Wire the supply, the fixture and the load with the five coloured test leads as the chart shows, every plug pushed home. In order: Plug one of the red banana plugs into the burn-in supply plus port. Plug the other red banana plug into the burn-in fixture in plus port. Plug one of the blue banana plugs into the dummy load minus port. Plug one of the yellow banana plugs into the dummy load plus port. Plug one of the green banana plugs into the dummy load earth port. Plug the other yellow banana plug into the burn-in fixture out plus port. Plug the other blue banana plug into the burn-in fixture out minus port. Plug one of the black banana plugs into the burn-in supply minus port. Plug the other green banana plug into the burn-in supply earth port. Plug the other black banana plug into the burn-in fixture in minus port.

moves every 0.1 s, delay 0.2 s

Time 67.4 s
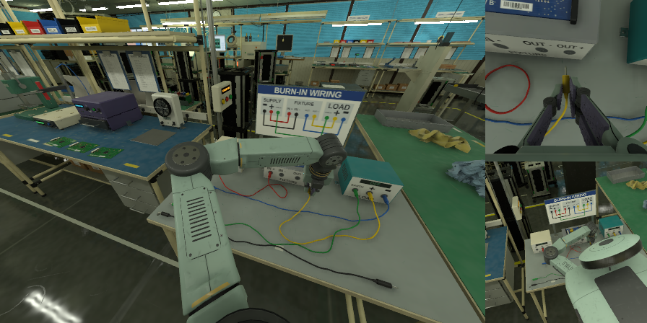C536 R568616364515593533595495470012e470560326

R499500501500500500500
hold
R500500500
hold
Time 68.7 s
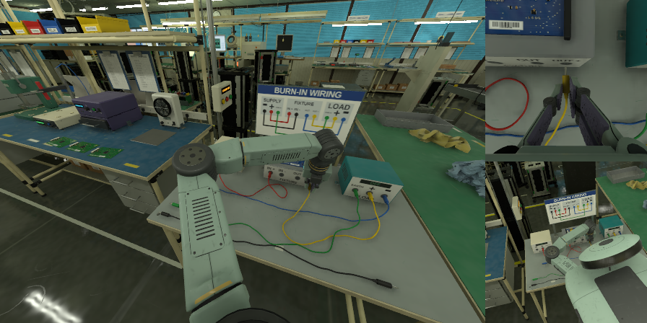C536 R570616368515594529594495468012e473561327

R502500506
R502500506
R502500506
R502501507
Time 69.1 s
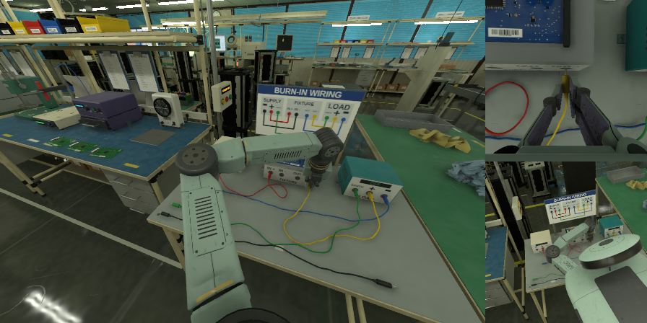C536 R570616369515595529594495468012e474561328

R502501507
R502500507
R503500508
R503500508
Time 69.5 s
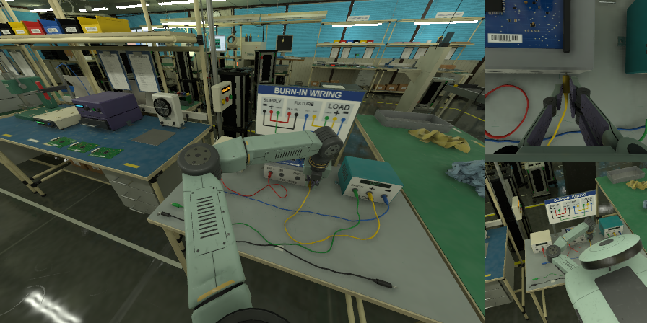C536 R571616371514595528594495467012e476562328

hold
hold
R501500502
R500500500501500500510
hold
